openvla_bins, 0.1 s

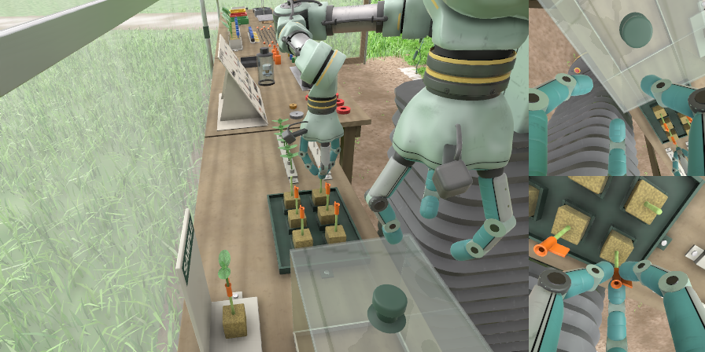R 130 -13 800, 7 84 53, -7 -53 85, 8, tips 0 -13 146, 10 6 146, -11 6 147. L 170 54 360, 7 84 54, -99 11 -4, 54, tips 0 35 147, 30 -18 147, -31 -17 147. Base. Camera 539, -7 -84 -54

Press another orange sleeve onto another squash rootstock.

128 128 128 128 128 128 33 128 126 128 130 130 128 127 129 128 128 128 128 128 128 128 98 128 128 128 128 128 128 128 128 128 128 128 128
